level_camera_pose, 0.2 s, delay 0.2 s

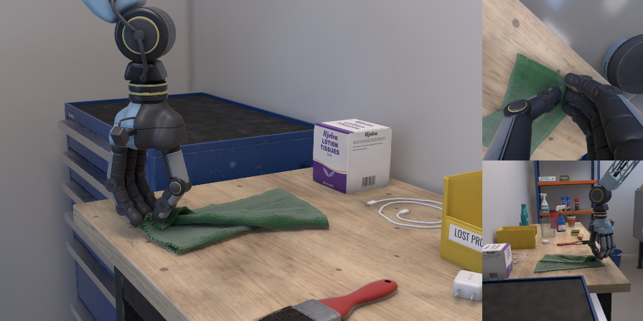R -143 334 983, 0 100 0, -92 0 39, 4, tips 0 -15 176, 30 12 178, 0 12 178, -30 9 178. Camera 1279, 0 25 97, 100 0 0
R464583496500600500408500539004t500500500i500500500m500500500r500500500

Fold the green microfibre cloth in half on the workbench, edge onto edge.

R463584496500600500408500539048t500477500i500522500m500522500r500525501
